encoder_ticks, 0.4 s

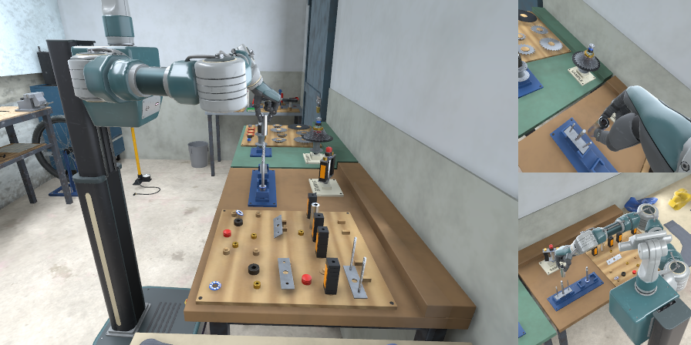R joints 90 22 -83 117 61 -74 76, 452 136 227, -8 18 -98, 91 42 0, 6, tips 15 31 125, 15 60 126, 7 45 63, -11 43 56, -22 42 51. Torso joints 728. Base. Camera 498 -869 440, -6 92 -38, 100 7 1
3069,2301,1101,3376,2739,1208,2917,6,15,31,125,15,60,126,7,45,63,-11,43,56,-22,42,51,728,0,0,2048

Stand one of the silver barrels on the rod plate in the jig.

3049,2275,1085,3370,2703,1209,2939,0,16,48,120,18,44,120,7,45,62,-11,43,55,-21,41,52,728,0,0,2048
